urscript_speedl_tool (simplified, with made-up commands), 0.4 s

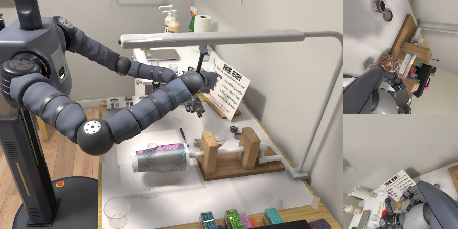R 115 452 961, -28 21 94, 93 31 21, 35, tips 16 12 125, 15 81 126, 6 43 74, -10 40 66, -21 39 60. L 126 628 996, -2 -29 -96, -52 -81 26, 34, tips 15 -20 124, 24 -69 125, 6 -69 125, -10 -42 56, -22 -41 51. Base. Camera 811, 2 56 83, 100 -3 0

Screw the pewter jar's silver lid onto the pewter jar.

right: speedl(in_tool([0.000, 0.000, 0.000, 0.00, 0.00, 0.00]), a=5)
right: rq_move(162)
right: set_thumb([0.000, 0.000, 0.000])
right: set_index([0.000, 0.000, 0.000])
right: set_middle([0.000, 0.000, 0.000])
right: set_ring([0.000, 0.000, 0.000])
right: set_little([0.000, 0.000, 0.000])
left: speedl(in_tool([-0.036, -0.101, -0.011, 0.15, -0.44, 0.81]), a=5)
left: rq_move(205)
left: set_thumb([0.000, 0.000, 0.000])
left: set_index([0.000, 0.000, 0.000])
left: set_middle([0.000, 0.000, 0.000])
left: set_ring([0.000, 0.000, 0.000])
left: set_little([0.000, 0.000, 0.000])
set_base([0.000, 0.000, 0.000])
